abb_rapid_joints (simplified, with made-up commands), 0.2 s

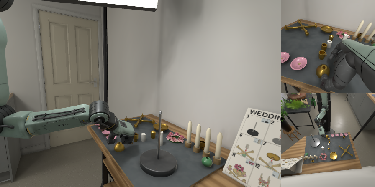R joints 24 -9 108 33 -70 -13, 507 -26 910, 4 42 -91, 100 -10 0, 36, tips 20 18 136, 21 94 137, 8 52 90, -13 49 80. Torso joints 783. Base. Camera 211 -643 1277, 55 82 -18, 83 -55 3
MoveAbsJ [23.6,-8.5,108.2,32.7,-70.0,-12.6], v10, fine, tool0;
g_MoveTo 36.3;
Set_thumb [20.3,18.0,136.4];
Set_index [20.6,94.4,137.0];
Set_middle [7.8,52.4,89.9];
Set_ring [-13.3,48.7,79.8];
Set_torso [783.2];
Set_base [0.0,0.0,0.0];

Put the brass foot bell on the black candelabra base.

MoveAbsJ [23.1,-8.7,107.0,32.7,-68.7,-13.0], v50, fine, tool0;
g_MoveTo 36.0;
Set_thumb [20.3,17.9,136.5];
Set_index [20.7,94.6,137.1];
Set_middle [7.8,52.4,90.1];
Set_ring [-13.3,48.7,79.9];
